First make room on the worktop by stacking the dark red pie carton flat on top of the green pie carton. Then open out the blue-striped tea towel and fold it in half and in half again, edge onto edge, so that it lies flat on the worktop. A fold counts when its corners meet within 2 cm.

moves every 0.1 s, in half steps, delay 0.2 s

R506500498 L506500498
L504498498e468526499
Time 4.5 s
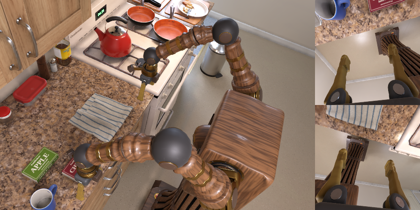C550 R522728455500600500542500591100e587627444 L475733342500600500542500591100e535627323

Le462532471
Le457540447
Le453546437
Le453552435
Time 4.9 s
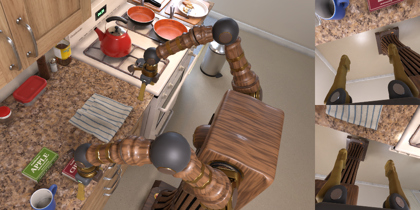C550 R522728455500600500542500591100e587627444 L476733343501600500542500591100e534628320

Le451558437
R502498500 Le451566437
Le451572441
Le451580445
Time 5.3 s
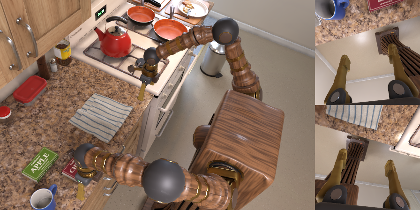C550 R522728455500600500542500591100e587627444 L476733342500600500542500591100e531633306

R504498498 Le451584451
Le455582463
L502498502500494504500
L500496508500490506500
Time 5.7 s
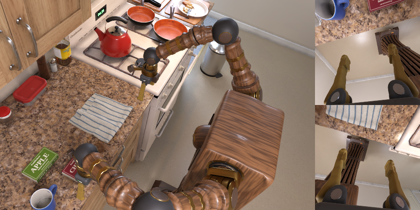C550 R522728455500600500542500591100e587627444 L475733343500600500542500591100e526643291

L496494522498480512500
L493494534498472516500
L489494540498464520500
L489494544498462522500
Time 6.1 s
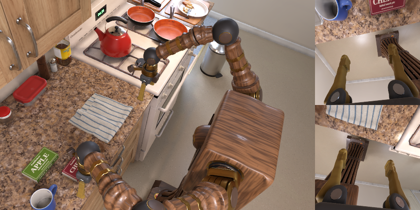C550 R522728455500600500542500591100e587627444 L474733345496600500534502594100e525648288

L489494546498460522500
L489492546498460524500
L489492546498460524500
L489492546498460524500
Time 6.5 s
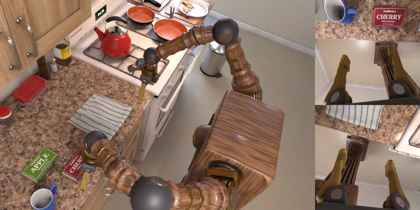C550 R522728455500600500542500591100e587627444 L472732353484599496511506599100e525641299

L487494544498460522500e482500602
L487494546500460522500e482508602
L489494546500460524500e486512604
L489494544498460524500
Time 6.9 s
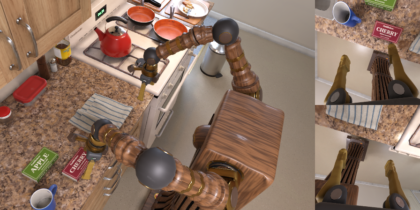C550 R522728455500600500542500591100e587627444 L469731362472595489486507599100e526635314

L489492546498460524500
L491492546498460522500
L491492546498460522500
L489492544498460524500
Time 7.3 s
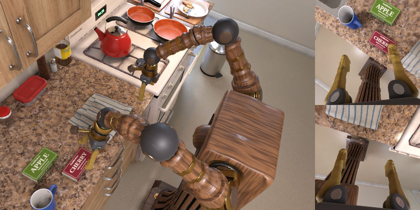C550 R522728455500600500542500591100e587627444 L466731370462590480461504592100e528633330

L489492544498460524500
L491494544498460524500e485558588
L491492544498460524500
L491494544500462522500e475572574
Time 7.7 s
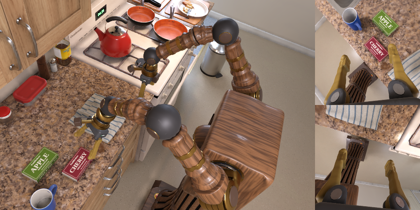C550 R522728455500600500542500591100e587627444 L464730378457584468439498579100e531635347

L491492542498462522500e475578570
L493494540498464520500
L496494530498472518500
L498496520500482512500
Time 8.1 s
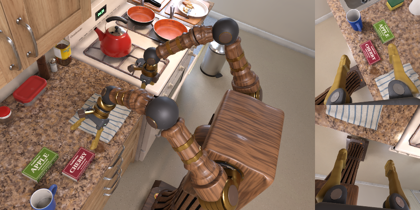C550 R522728455500600500542500591100e587627444 L461729386455578457422490562100e532641359

L502496510500490508500
hold
hold
hold
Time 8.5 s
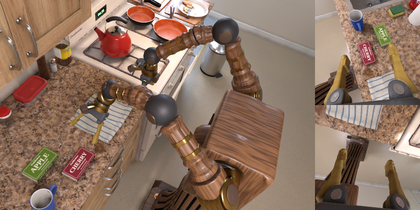C550 R522728455500600500542500591100e587627444 L460728390455575451417484553100e532647365

hold
hold
L506496496
hold
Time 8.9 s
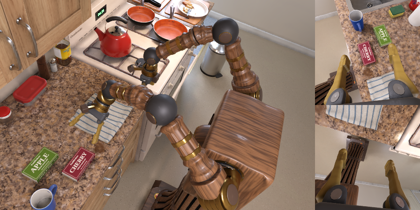C550 R522728455500600500542500591100e587627444 L460728390455575451417484553100e532647366

L506496496
hold
hold
hold
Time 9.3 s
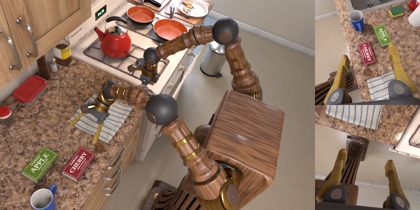C550 R522728455500600500542500591100e587627444 L461728390455575451417484553100e533647366

R504506498e470532512 L504504498e476546508
R504518498e470546512 L504518498e476558508
R504534498e470562512 L504534498e476574508
R504548498e468574513 L504548498e476586510
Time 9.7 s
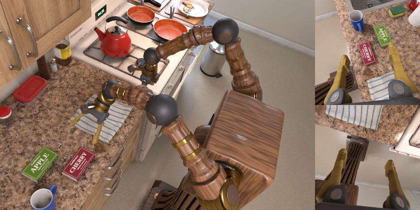C550 R522729455500600500542500591100e587627444 L461729390455575451417484553100e533647365

R502558498e466580513 L504558498e476594512
R504560498e466582513 L506560498e476594512
R504556498e468580513 L504556498e478592510
R504550498e470578512 L504550498e478590510
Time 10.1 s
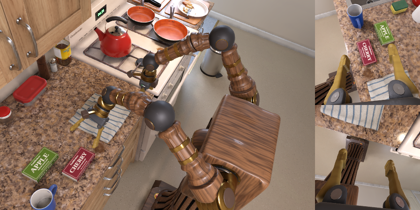C550 R522736455500600500542500591100e587634444 L461736390455575451417484553100e532654366

R504548498e472576512 L504546498e478588508
R504546498e472576512 L504546498e478586508
R502550498e470576512 L504548498e478588508
R502548500e472576512 L504548498e480586510
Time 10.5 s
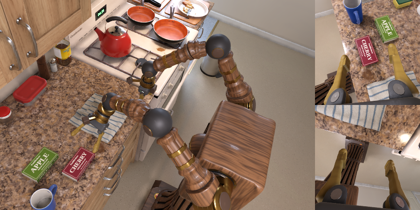C550 R522746455500600500542500591100e586644444 L461746390455575451417484553100e532664366

R504550500e472576512 L504550498e480588510
R504546498e474574512 L504548498e480586508
R504546498e474574512 L504546498e478586508
R502538498e476572512 L504538498e480582506
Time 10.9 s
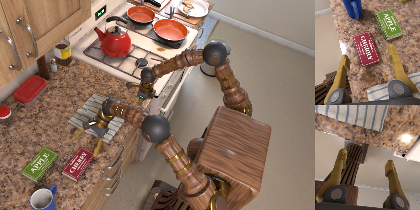C550 R522756455500600500542500591100e586653444 L461756390455575451417484553100e532673366

R502528498e478562510 L504528498e482572504
hold
hold
hold
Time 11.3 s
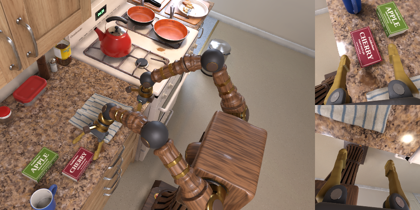C550 R522763455500600500542500591100e587661444 L461763390455575451417484553100e532681366

hold
hold
hold
L502508494
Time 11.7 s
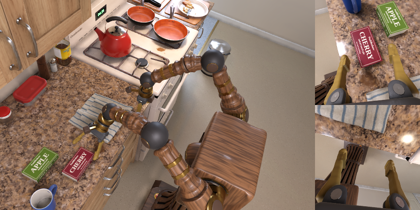C550 R522763455500600500542500591100e587662444 L461763390455575451417484553100e532682365

L498522490
L492542484
L488556478
L488560478
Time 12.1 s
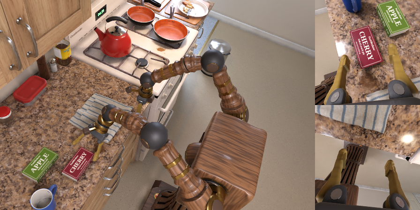C550 R522763455500600500542500591100e587662444 L460766389455575451417484553100e532683366

L488554480502502500500
L492538484
L496524488
L500510492500500500500
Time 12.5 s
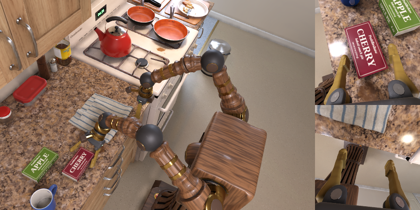C550 R522763455500600500542500591100e587662444 L457776386455575452417484553100e528688366

hold
hold
L504502496500500500473
hold
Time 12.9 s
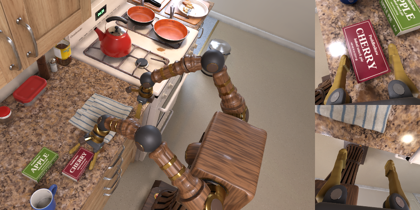C550 R522763455500600500542500591100e587662444 L456778385455575451417485553100e527690366

L502502498
hold
hold
hold
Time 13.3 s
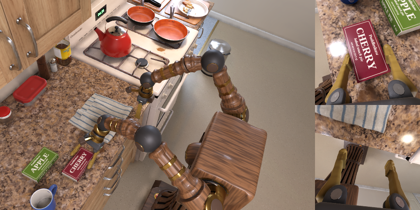C550 R522763455500600500542500591100e587662444 L456778385456575451416485553080e527690366

hold
L502502498502502502504
hold
hold
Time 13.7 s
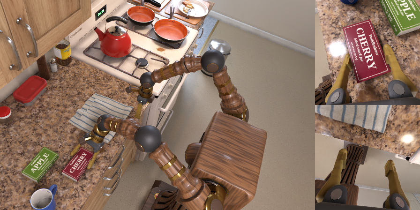C550 R522763455500600500542500591100e587662444 L456778385455575451417485553080e527690366

hold
hold
hold
L500490498
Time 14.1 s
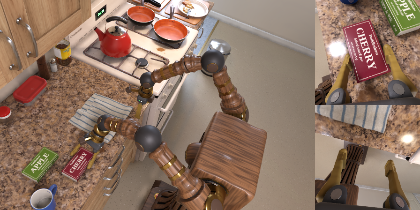C550 R522763455500600500542500591100e587662444 L456778385455575451417485553080e527690366

L494476496
L478456494500504502500
L462442493500508500500e470526480
L436446491500516500500e458540475
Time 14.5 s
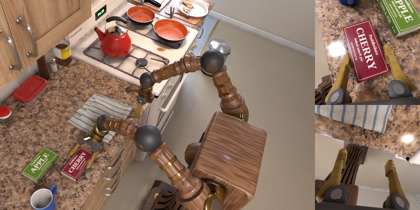C550 R522763455500600500542500591100e587662444 L455776385455575452417484554080e527689366

L414462485500524500500
L396480484500532502500
L390488484500536502500
L392492486500538502500
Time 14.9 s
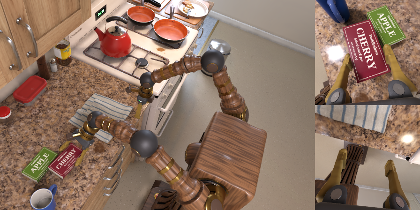C550 R522763455500600500542500591100e587662444 L445768384452576456422485560080e524688361

L402492486500534502500
L426494485500526502500
L454496489500518502500
L480496492500512502500
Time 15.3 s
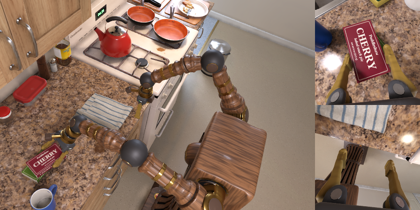C550 R522763455500600500542500591100e587662444 L425767382444576467436485575080e517697356

hold
hold
hold
hold
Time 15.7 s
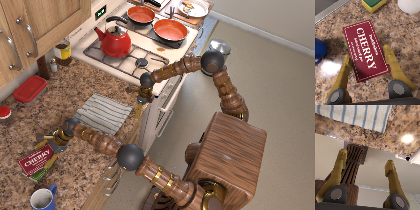C550 R522763455500600500542500591100e587662444 L417767381441576472442485580080e514701354

hold
hold
L514500498
L514500500
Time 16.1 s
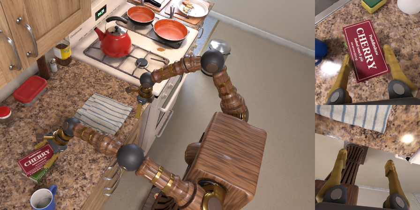C550 R522763455500600500542500591100e587662444 L417767381441576472442484580080e514701354

hold
hold
hold
L512506496
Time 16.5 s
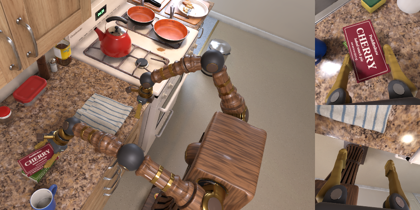C550 R522763455500600500542500591100e587662444 L417767381441576472442484580080e514701354

L512514496
L512520496
L512520496498500502520
L514514496
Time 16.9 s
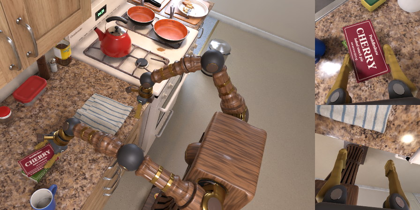C550 R522763455500600500542500591100e587662444 L417769381441576472442485580080e514702354

hold
L514502494500502500500
hold
hold
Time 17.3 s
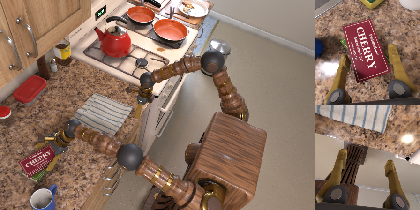C550 R522763455500600500542500591100e587662444 L417771381440575471442485580100e514704355

hold
hold
hold
hold
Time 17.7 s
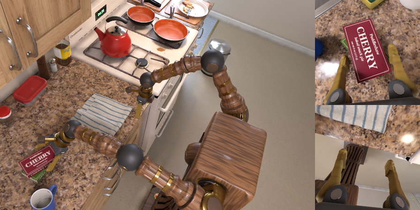C550 R522763455500600500542500591100e587662444 L418771381440575472443485580100e514703355

L510498496
hold
hold
hold
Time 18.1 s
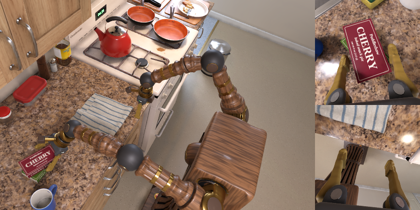C550 R522763455500600500542500591100e587662444 L417771381440575472443485580100e514703355

R492496506500500500495 L516482498
R476494514500500502485 L522466504
R454494525502500504500 L532446515500506502500
R439492533502500508494 L540440527498512502492
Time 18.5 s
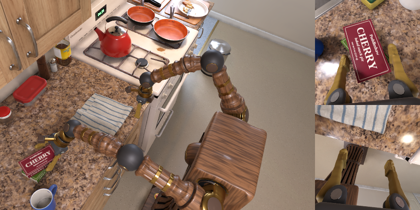C550 R522763455500600500542500591098e587662444 L417771381440575472443485580100e514703355

R433492535506498512500 L543450543496524502500e508492508
R433494535508498518495 L539468555494534502488
R437496533510498524500 L537484563494542504500
R439496533510498526495 L535492567494546504493
